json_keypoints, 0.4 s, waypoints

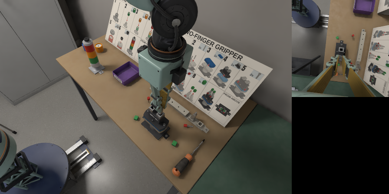R 687 -515 198, 0 1 -100, 100 0 0, 13. Base. Camera 428 -722 687, 40 44 -80, 73 -69 -1
{"arm": {"points": [686.6, -515.7, 317.5, 670.7, -514.5, 197.5, 703.3, -514.6, 197.6]}, "base": [0.0, 0.0, 0.000]}

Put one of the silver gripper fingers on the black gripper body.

{"arm": {"points": [686.2, -516.7, 307.5, 676.6, -515.3, 187.5, 696.9, -515.4, 187.6]}, "base": [-0.1, 0.0, 0.000]}
